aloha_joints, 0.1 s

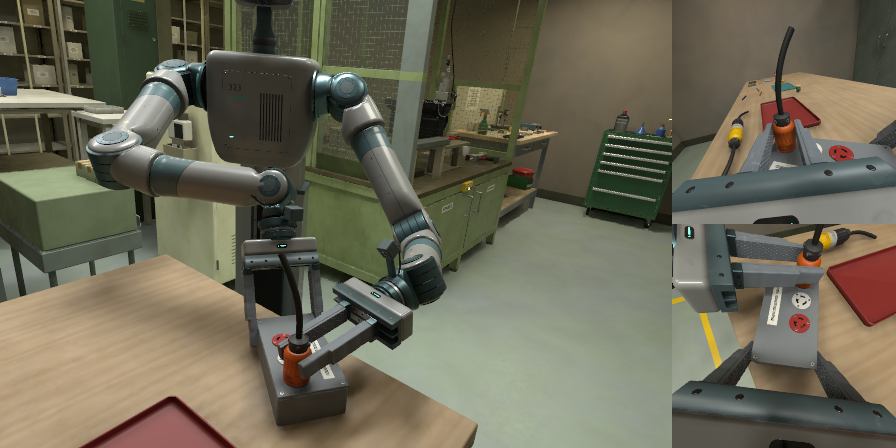R joints 71 -3 -89 81 -139 74 65, 673 203 26, 50 22 -84, 40 -92 0, 100. L joints 32 31 -18 78 -85 42 -58, 808 241 88, 70 -69 -19, -70 -71 0, 38. Torso joints 729. Camera 1282 303 451, -94 -5 -33, -8 99 8
[0.556, 0.541, -0.314, 1.364, -1.487, 0.738, -1.020, 0.29, 1.244, -0.049, -1.546, 1.416, -2.420, 1.288, 1.135, 0.78, 0.729]

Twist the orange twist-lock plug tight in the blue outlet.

[0.553, 0.542, -0.332, 1.348, -1.514, 0.734, -1.010, 0.21, 1.245, -0.051, -1.546, 1.414, -2.416, 1.287, 1.130, 0.70, 0.728]
